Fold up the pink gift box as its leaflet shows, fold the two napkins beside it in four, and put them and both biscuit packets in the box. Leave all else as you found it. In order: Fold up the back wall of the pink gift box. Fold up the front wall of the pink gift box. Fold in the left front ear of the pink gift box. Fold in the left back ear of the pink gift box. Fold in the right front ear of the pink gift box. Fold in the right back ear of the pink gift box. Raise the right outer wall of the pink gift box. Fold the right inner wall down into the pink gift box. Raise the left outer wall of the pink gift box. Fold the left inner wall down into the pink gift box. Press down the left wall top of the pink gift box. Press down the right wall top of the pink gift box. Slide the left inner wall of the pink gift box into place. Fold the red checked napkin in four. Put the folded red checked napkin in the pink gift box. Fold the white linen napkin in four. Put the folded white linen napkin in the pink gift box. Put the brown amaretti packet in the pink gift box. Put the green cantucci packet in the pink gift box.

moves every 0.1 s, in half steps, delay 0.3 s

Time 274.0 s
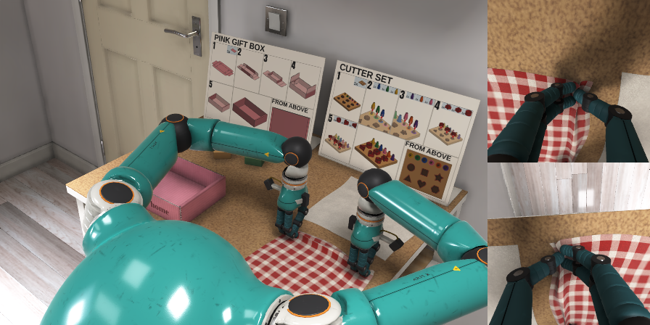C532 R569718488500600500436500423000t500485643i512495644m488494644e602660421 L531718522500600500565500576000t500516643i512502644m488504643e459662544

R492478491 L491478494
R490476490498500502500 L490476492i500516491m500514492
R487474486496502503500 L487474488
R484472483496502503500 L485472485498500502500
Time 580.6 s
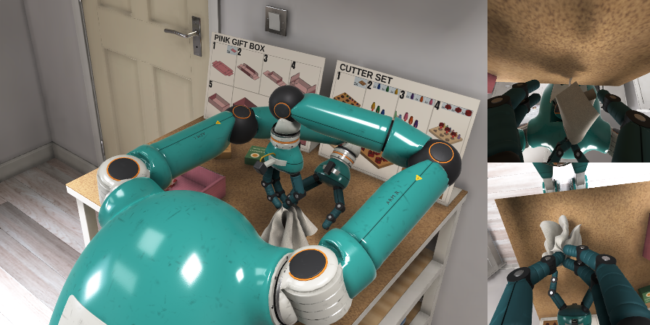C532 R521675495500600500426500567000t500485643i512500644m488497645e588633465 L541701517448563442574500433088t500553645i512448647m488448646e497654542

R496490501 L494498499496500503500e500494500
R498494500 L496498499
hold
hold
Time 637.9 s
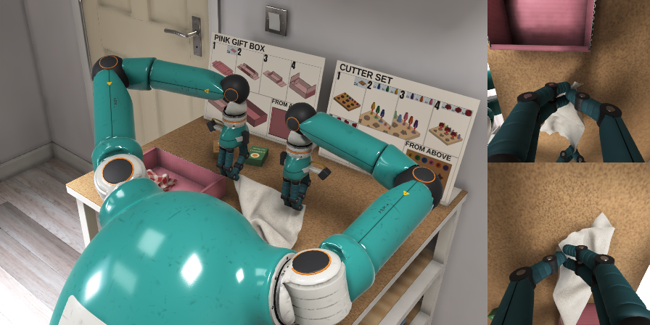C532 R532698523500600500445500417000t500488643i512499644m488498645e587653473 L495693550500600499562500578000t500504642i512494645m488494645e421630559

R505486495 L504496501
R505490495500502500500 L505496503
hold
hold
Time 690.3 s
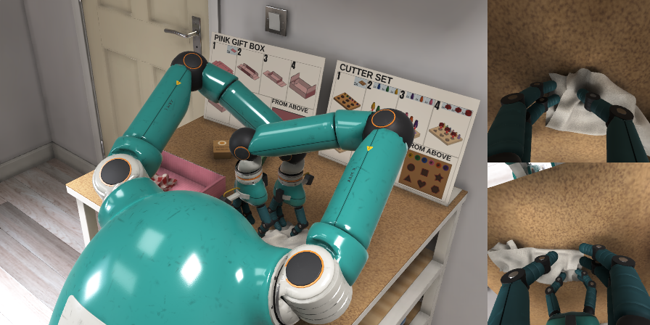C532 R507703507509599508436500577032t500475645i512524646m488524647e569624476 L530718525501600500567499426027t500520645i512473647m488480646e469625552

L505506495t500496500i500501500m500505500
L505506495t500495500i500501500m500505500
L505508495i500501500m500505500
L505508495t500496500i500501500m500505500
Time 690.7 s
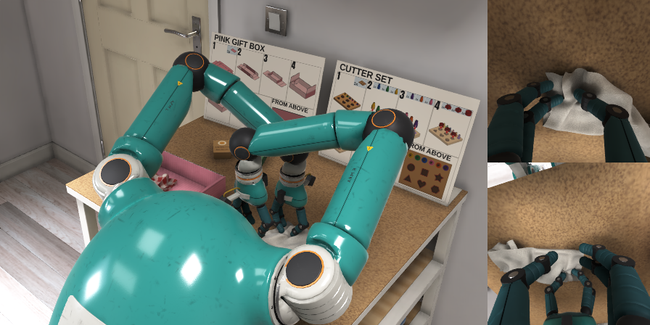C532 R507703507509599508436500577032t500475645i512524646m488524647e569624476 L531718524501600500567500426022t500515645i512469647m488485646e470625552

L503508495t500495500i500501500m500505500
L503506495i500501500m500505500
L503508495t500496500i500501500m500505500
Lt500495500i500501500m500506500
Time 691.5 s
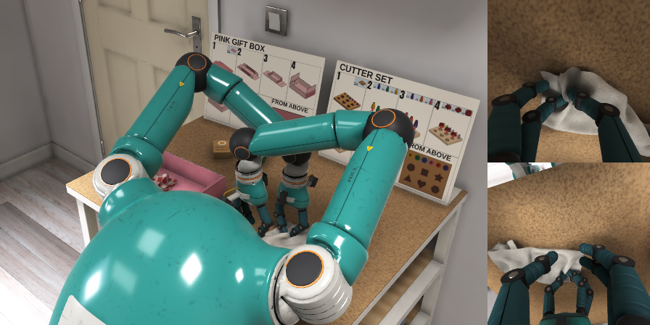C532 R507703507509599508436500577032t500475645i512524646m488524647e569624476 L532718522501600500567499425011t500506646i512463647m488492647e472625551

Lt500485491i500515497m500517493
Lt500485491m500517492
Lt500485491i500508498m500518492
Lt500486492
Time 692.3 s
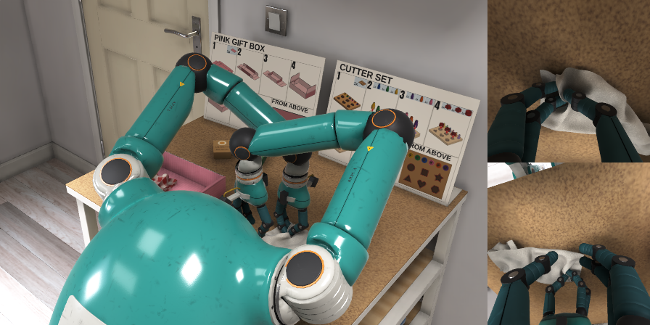C532 R507703507509599508436500577032t500475645i512524646m488524647e569624476 L532718522501600499567499425000t500500643i512478644m488491647e471625552

Lt500488494
Lt500488494
Lm500520492
Lt500489494i500501500
L500508500t500489494
Lt500488494i500501500m500521491
Li500501500
hold
L498506502i500501500m500522491
L499502504
L497500505i500502500
L495500507t500488493
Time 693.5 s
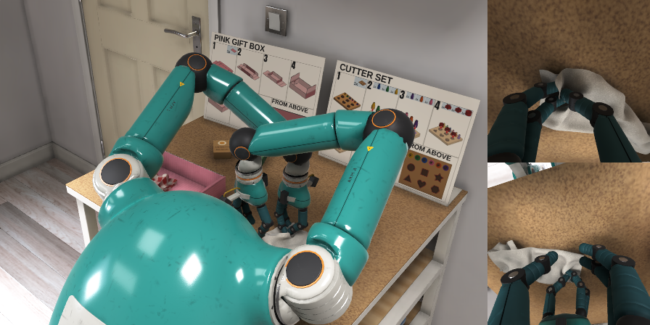C532 R507703507509599508436500577032t500475645i512524646m488524647e569624476 L532718522501600499567499425000t500497643i512481644m488491648e471625551

L493500507
L493500507m500521490
L493500507t500493495i500503500m500517492
L495500505t500503499i500506501m500508495
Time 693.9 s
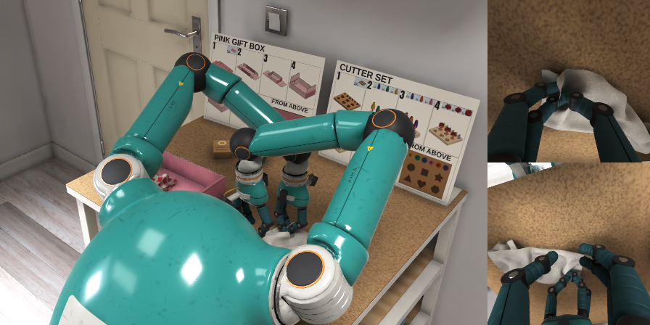C532 R507703507509599508436500577032t500475645i512524646m488524647e569624476 L532718523501600499567499425000t500497643i512481644m488492649e470625552

L496500503t500517502i500503502m500495497
L497500505t500513503i500508502m500498498
L497498505t500522503i500498501m500488498
L497494505t500508501i500501500m500495500
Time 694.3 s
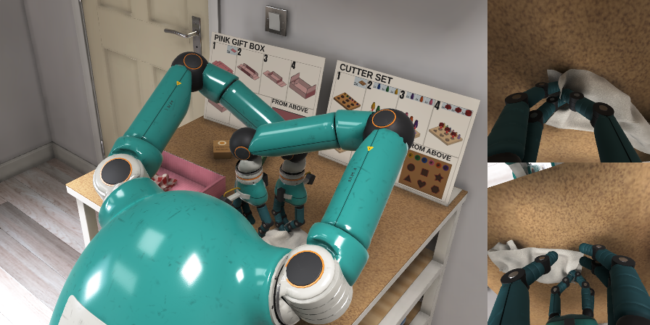C532 R507703507509599508436500577032t500475645i512524646m488524647e569624476 L530717524501600499567499425000t500498643i512483645m488493649e469625553

L498490502t500510500i500492500m500490500
L500486502498500498500t500502500i500496500m500496501
L500484502t500507500i500491500m500491500
L503484504t500502500i500497500m500497500
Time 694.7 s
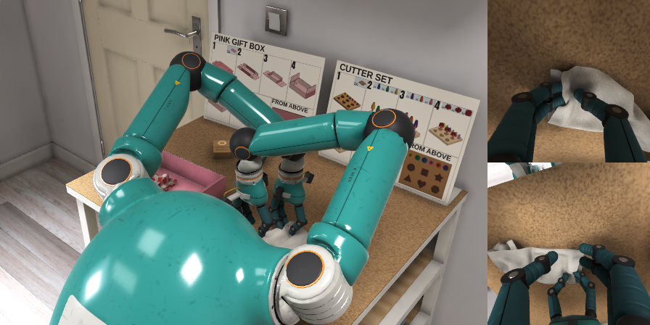C532 R507703507509599508436500577032t500475645i512524646m488524647e569624476 L529717525501600499567499425015t500518646i512486646m488486646e468625553

L503488504t500507500i500492500m500492500
L503490504t500502500i500497500m500497500
L503494504t500507500i500492500m500492500
L505498503t500502500i500498500m500498500
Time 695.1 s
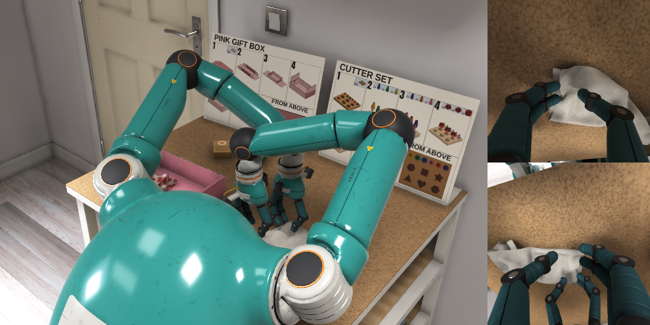C532 R507703507509599508436500577032t500475645i512524646m488524647e569624476 L530714526502600498567497425028t500523645i512479647m488479646e466624553

L503502504t500508500i500493500m500493500
L503506504t500502500i500498500m500498500
L501508504t500507500i500493500m500493500
L500508502t500505500
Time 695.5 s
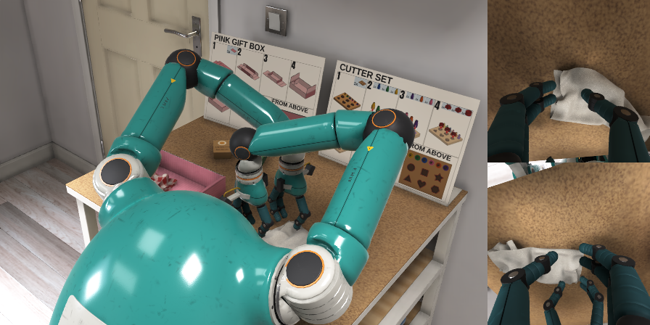C532 R507703507509599508436500577032t500475645i512524646m488524647e569624476 L530712527502600498567497425039t500528646i512472647m488472647e466624553

L500510500m500495500
L500514498
L500514498
L500512500i500499500
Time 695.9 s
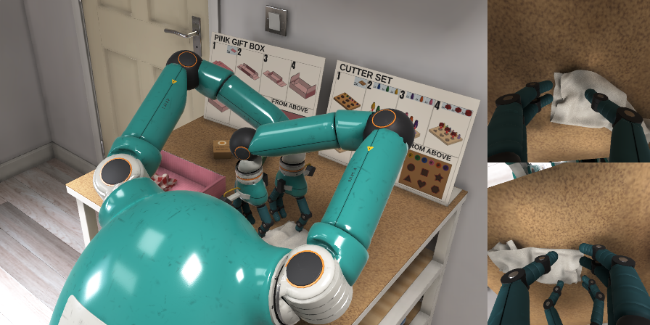C532 R507703507509599508436500577032t500475645i512524646m488524647e569624476 L531714527502600498567498425051t500534646i512467647m488467647e466625554

L500510500
L500508500
hold
hold
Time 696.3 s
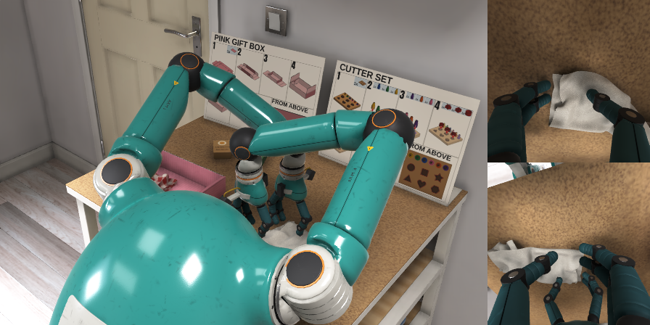C532 R507703507509599508436500577032t500475645i512524646m488524647e569624476 L531716527502600498566498425054t500536646i512465647m488465647e467626554

hold
L500502500
L500508500
L500514500
L500512500
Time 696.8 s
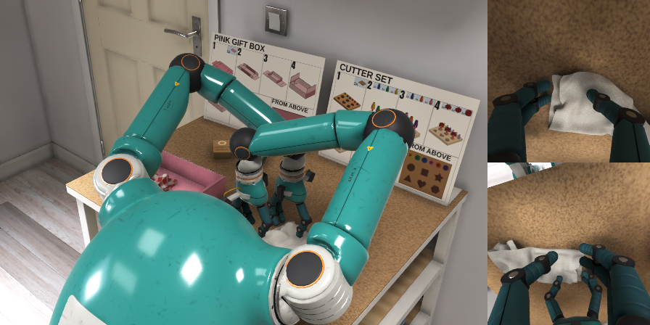C532 R507703507509599508436500577032t500475645i512524646m488524647e569624476 L531717527502600498567498425055t500536646i512465647m488465647e467627554

hold
L500508500
hold
hold
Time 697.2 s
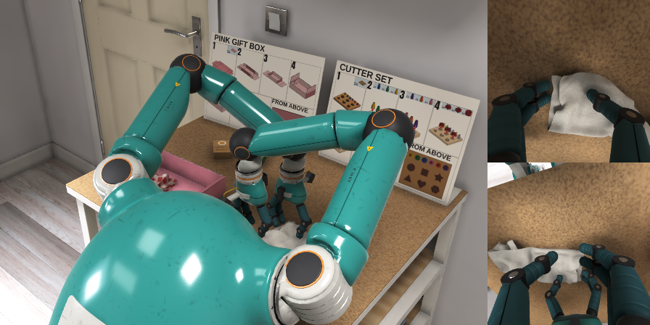C532 R507703507509599508436500577032t500475645i512524646m488524647e569624476 L531718527501600499567498425055t500536646i512465646m488464646e468627554

L500506500
Lm500500501
Li500500501
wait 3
L502508500t500498500i500501500m500501500
L504506497500500500500t500494499i500504500m500504500
L503506495t500488498i500509499m500509499
L505506495t500489498i500510499m500510499
L507506493t500487497i500514498m500515498
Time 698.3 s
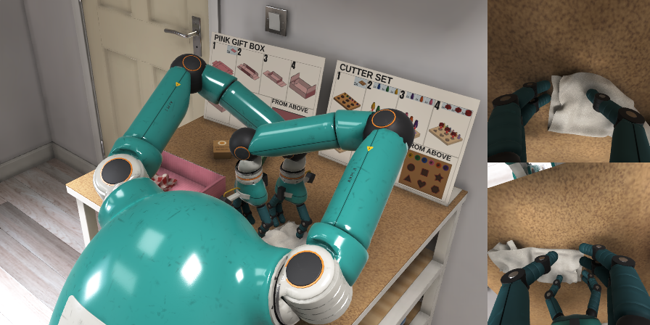C532 R507703507509599508436500577032t500475645i512524646m488524647e569624476 L531718527501600499567499426054t500535646i512464646m488464647e468627554

L507506493t500487496i500513497m500519497
L507506493t500488497i500511498m500519497
L505504493t500491498i500509498m500515497
Lt500497501i500504501m500507500
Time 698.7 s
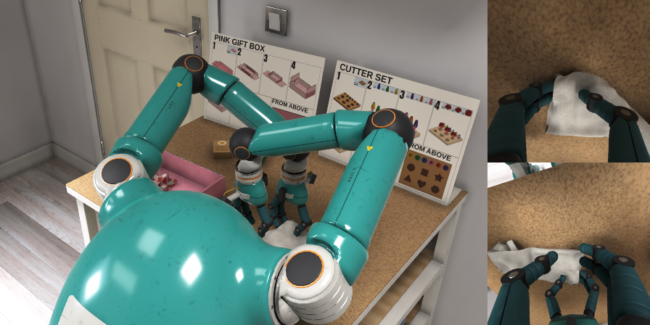C532 R507703507509599508436500577032t500475645i512524646m488524647e569624476 L531718526501600500567499425033t500521643i512475645m488468646e469627553

Lt500501502m500502501
Lt500503503i500499502
Lt500503502m500499501
Lt500503502
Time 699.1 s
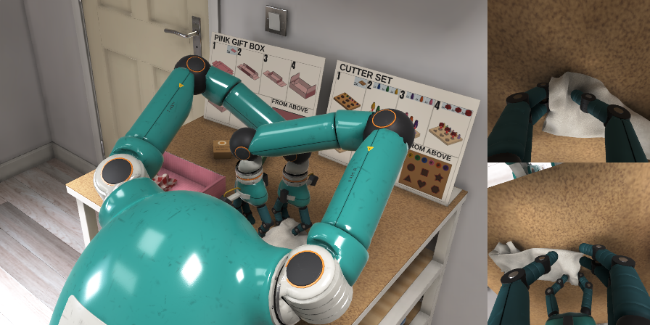C532 R507703507509599508436500577032t500475645i512524646m488524647e569624476 L532719525501600499567499425011t500512642i512485644m488485644e470627553

Lm500499501
Lt500502501
L502504500t500497499i500503500m500504500
L504504497t500490497i500508498m500508498
Lt500488495i500510497m500510497
L503504495t500490496i500509497m500511497
L504504497t500492497i500508498m500508498
L504504497
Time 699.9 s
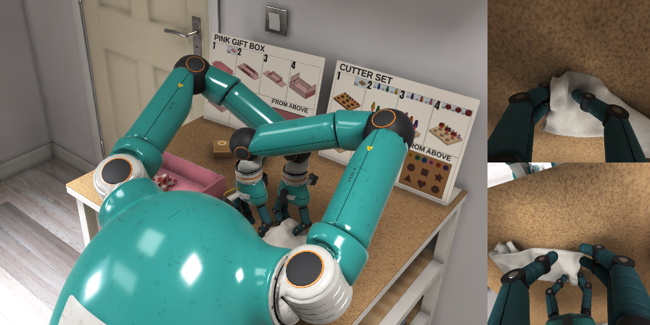C532 R507703507509599508436500577032t500475645i512524646m488524647e569624476 L532719525501600499567499426008t500511643i512487645m488485645e470627553

L503504495m500508497
L505504495t500492497i500509497m500509497
hold
Li500510497
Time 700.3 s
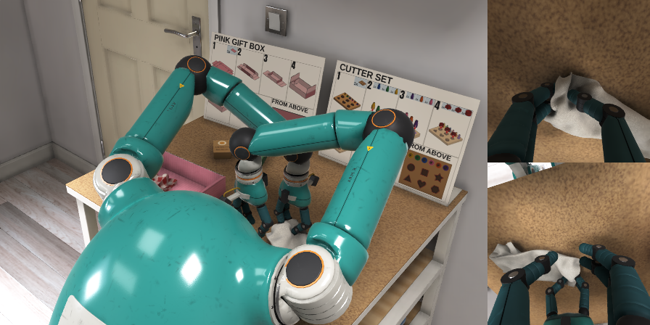C532 R507703507509599508436500577032t500475645i512524646m488524647e569624476 L533719525501600499567499426000t500506641i512489644m488490645e471627553

hold
Lt500492496m500510496
Li500510496
hold
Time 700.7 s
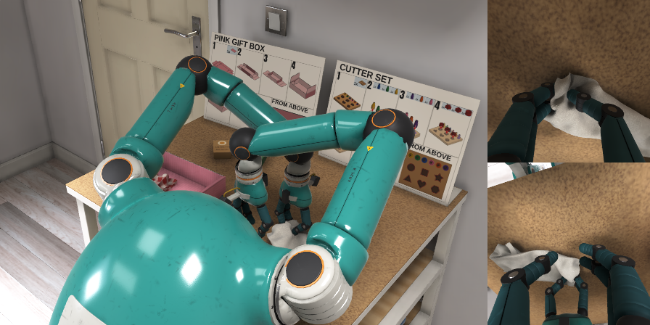C532 R507703507509599508436500577032t500475645i512524646m488524647e569624476 L533719524501600499567499426000t500506642i512490645m488490645e471627553

hold
L500500500
L498496502
L498492502
L500490502498500502500t500491496
L500490502
L500488502499500504500
L501484504499500504500m500509497
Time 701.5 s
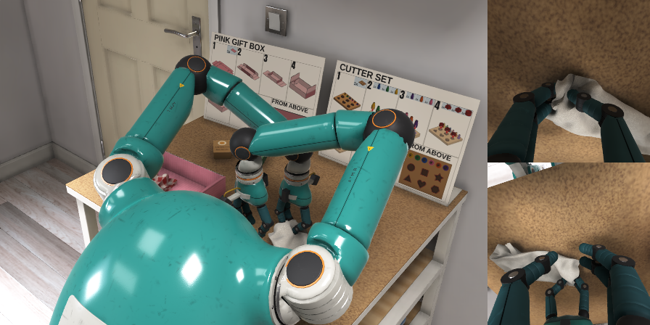C532 R507703507509599508436500577032t500475645i512524646m488524647e569624476 L533718524501600499567498425000t500506642i512490645m488491645e471627553

L501484504499500504500
L500484502496500503500i500510496
L500482502497500505500m500510496
L501484504
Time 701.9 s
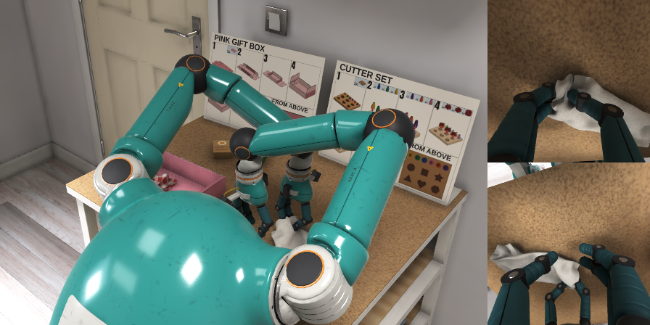C532 R507703507509599508436500577032t500475645i512524646m488524647e569624476 L533715525498600498567499426000t500506642i512490645m488491645e471627553

L500488502498500502500t500490495
L500490502498500502500i500510496
L500492502498500502500
hold
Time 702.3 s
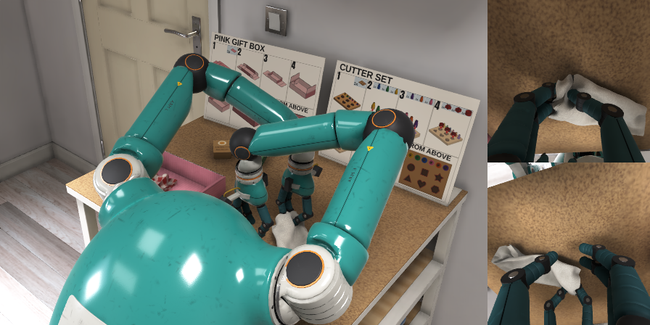C532 R507703507509599508436500577032t500475645i512524646m488524647e569624476 L533712525496600496567500426000t500506642i512491645m488491645e470626552

L500498500
hold
hold
hold
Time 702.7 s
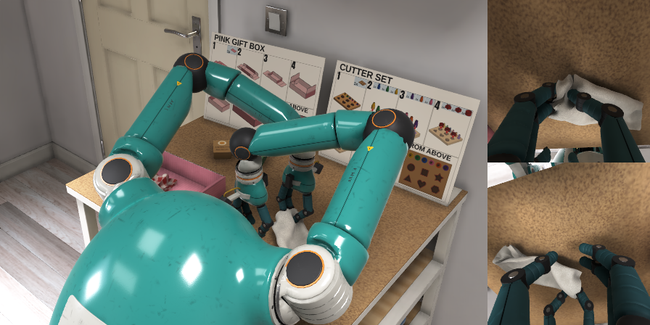C532 R507703507509599508436500577032t500475645i512524646m488524647e569624476 L533710526494600495567500426000t500506642i512491645m488491645e470626552

R500498500502500498500t500499500i500502500m500501500 L500496502
R502494500503500495500t500497500i500503500m500503500 L502492502
R502494498503498495500 L502488500
R502494498505498495500t500496500i500504500m500504500 L502488500
R502492498505500495500 L502486500
R504490497505500493500t500496500i500504500m500504500 L502484500
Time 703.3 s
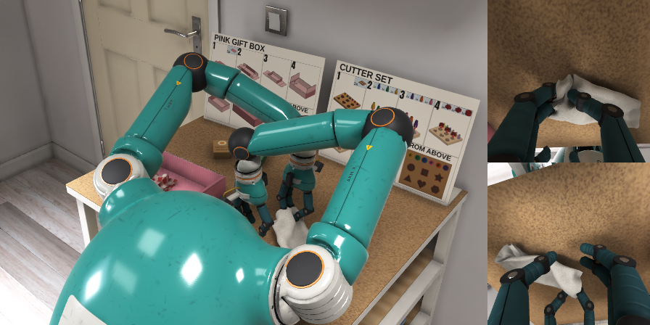C532 R507702507511599509436500577035t500473645i512525646m488525647e568623476 L533709526494600495567500426000t500506642i512491645m488491645e470626552

R504490497507498493500i500503500 L504482499
R504490497507498493500t500496500i500504500m500504500 L506482499
R505490497507500493500t500496500i500504500m500504500 L505480497
R507488496508500490500i500504500m500504500 L505478497e502486491
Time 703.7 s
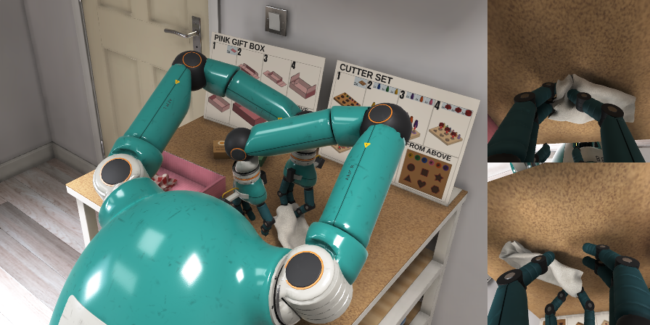C532 R508700506516598513435500576043t500469645i512529646m488529647e567621476 L534705526494600495567500426000t500506642i512491645m488491645e470624552

R509488494508498490500t500495500i500505500m500505500 L505476497e502486491
R507488495508498490500e493492497 L505478497e503490493
R509488496508500490500t500494500i500506500m500506500e496500501 L507478496e503492493
R511490496508500490500t500497500i500504500m500504500e498502502 L509478496e504490491
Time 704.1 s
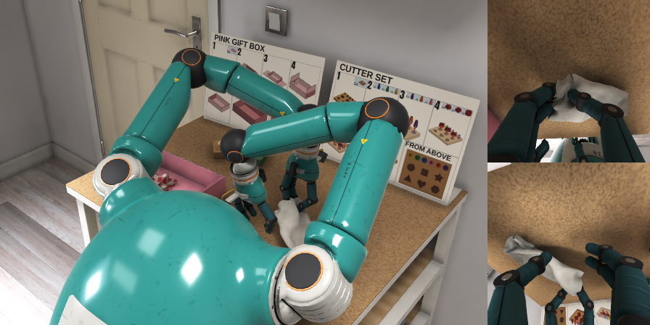C532 R510698506522596519435500576052t500465645i512534646m488534647e565617474 L535701525494600495567500426000t500506642i512491645m488491645e470622551

R511490496508498490500t500494500i500506500m500506500e500502502 L509478496
R511490496508498490500t500496500i500504500m500504500e498500500 L509480494
R512492498506500491500t500494500i500506500m500506500e498496498 L509482494
R514492497506500491500t500497500i500504500m500504500e497494496 L509482494
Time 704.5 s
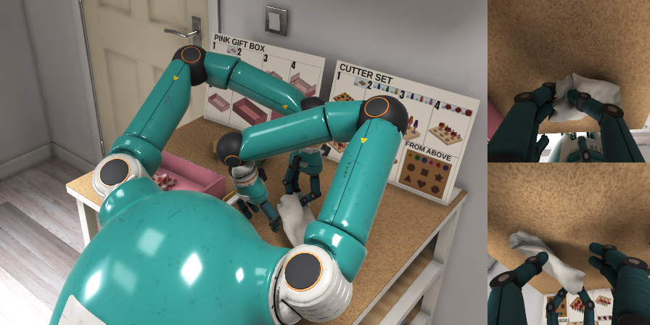C532 R512695505528593525434499575062t500460645i512539646m488539647e564616474 L537696524494600495567500426000t500506642i512491645m488491645e470620549

R512492498507498493500t500495500i500505500m500505500e500498498 L509484496
R512494498507498493500i500504500m500504500e504504501 L509486496
R510496500505500495500t500496500i500504500m500504500 L507488496
R510496500503500495500t500496500i500504500m500504500 L507490495
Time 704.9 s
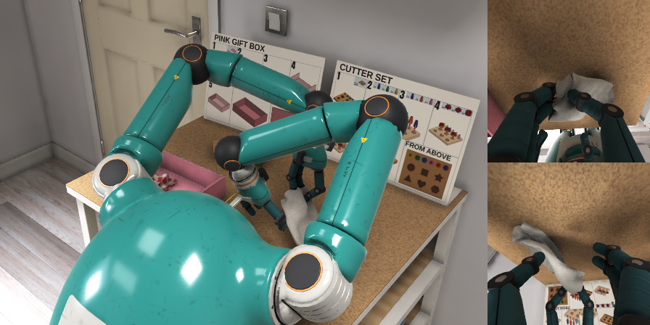C532 R515693504534589531433500575073t500454645i512545647m488545647e564615474 L539692523494600495567500426000t500506642i512491645m488491645e471619547

R510494498503500495500 L505492495
R508496498503500495500 L505492497
R504498499
hold
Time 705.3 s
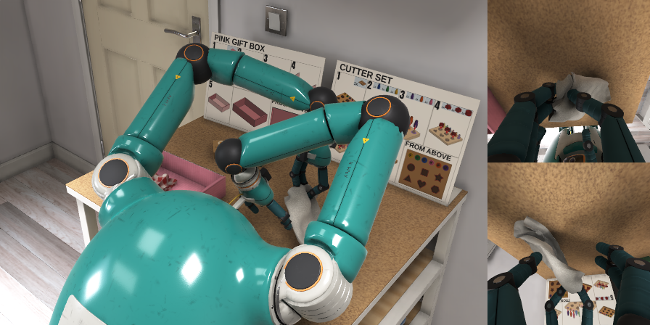C532 R517692504538586534433500574083t500449646i512549647m488549647e564616474 L540689522494600495567500425000t500506642i512491645m488491645e473618546

L500500500
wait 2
R502500502498502498500
R504500501497502496500
R507498503495504495500
R509498502493506493500
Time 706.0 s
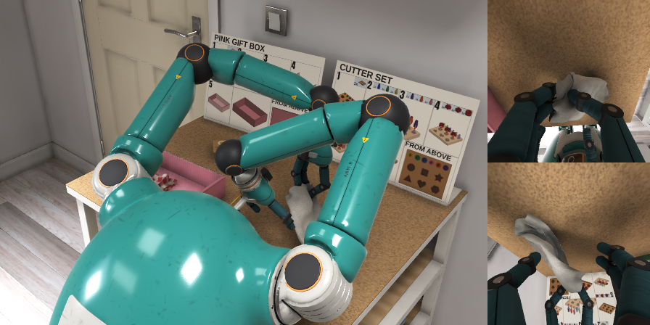C532 R518692504539585535433500574085t500448645i512550647m488550647e564615473 L541688522494600495567500426000t500506642i512491645m488491645e473617546

R509500504492506491500
R511500506490508492500
R514498507490508492500
R516500507490508492500
